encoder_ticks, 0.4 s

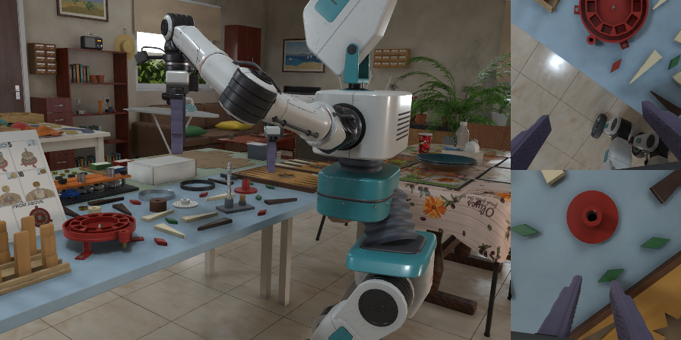R joints 96 56 -92 101 94 -93 13, 462 -286 87, 0 0 -100, 54 -84 0, 40. L joints 145 74 -114 101 -69 115 -117, 359 420 271, 0 0 -100, 56 -83 0, 128. Torso joints 288. Base. Camera -293 1272 427, 46 -87 -20, -88 -47 3
3138,2681,1005,3202,3115,993,2195,40,3703,2888,747,3203,1259,3361,721,128,288,0,0,2048

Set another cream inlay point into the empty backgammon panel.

3142,2478,1009,3068,3130,994,2091,40,3704,2887,748,3201,1260,3363,721,128,287,0,0,2048
